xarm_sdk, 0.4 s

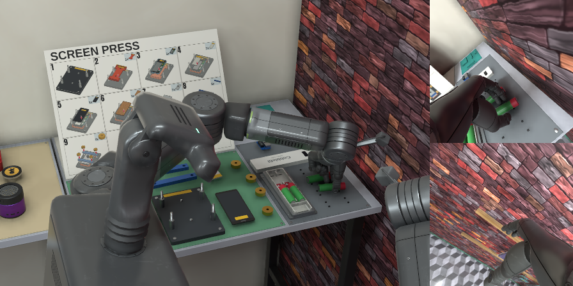R 537 -171 242, 0 0 -100, 100 0 0, 96, tips 15 -12 123, 21 106 124, 4 106 125, -13 107 122, -28 104 102. L 655 381 23, 9 -2 -100, -19 -98 0, 26, tips 15 -26 125, 24 -66 126, 6 -67 126, -10 -40 66, -21 -39 59. Base. Camera -88 -788 1017, 29 78 -55, 94 -34 1
right.set_servo_cartesian([537.2, -171.3, 241.8, -179.9, 0.1, 90.0])
right.set_gripper_position(850)
right.move_thumb(14.9, -12.0, 123.1)
right.move_index(21.1, 105.6, 124.2)
right.move_middle(3.9, 106.3, 125.3)
right.move_ring(-12.6, 106.7, 121.6)
right.move_little(-28.1, 104.3, 102.2)
left.set_servo_cartesian([654.6, 380.7, 23.2, -179.8, -5.5, -11.2])
left.set_gripper_position(232)
left.move_thumb(15.2, -25.5, 124.6)
left.move_index(23.8, -66.5, 125.8)
left.move_middle(6.5, -66.8, 125.9)
left.move_ring(-9.9, -40.4, 66.0)
left.move_little(-21.1, -39.2, 59.2)
base.move(0.0, 0.0, 0.0)

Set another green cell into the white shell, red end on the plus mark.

right.set_servo_cartesian([537.4, -171.2, 241.7, -179.9, 0.1, 90.0])
left.set_servo_cartesian([654.8, 381.1, 16.7, -179.8, -6.0, -11.2])
left.set_gripper_position(7)
left.move_thumb(15.3, -32.9, 124.6)
left.move_index(23.8, -56.0, 125.8)
left.move_middle(6.5, -57.0, 125.9)
left.move_ring(-10.0, -40.1, 65.4)
left.move_little(-20.8, -39.3, 59.3)
